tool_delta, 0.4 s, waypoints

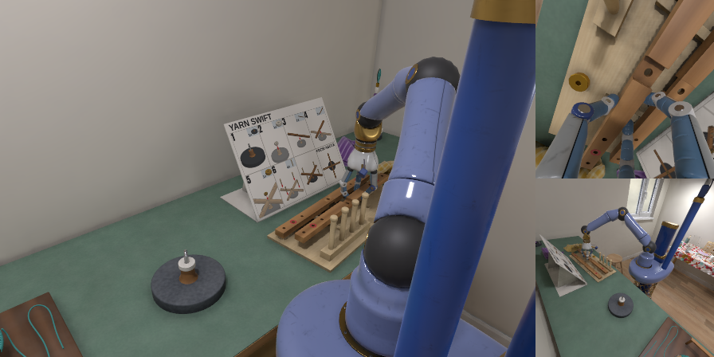R 280 593 1021, -1 100 1, -74 -1 68, 43, tips 0 -18 150, 27 22 149, -28 22 149. Base. Camera 1471, 0 47 88, 100 -1 0

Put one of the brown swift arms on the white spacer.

R500501474501500499485t500522490i496486498m505485498 B500500500
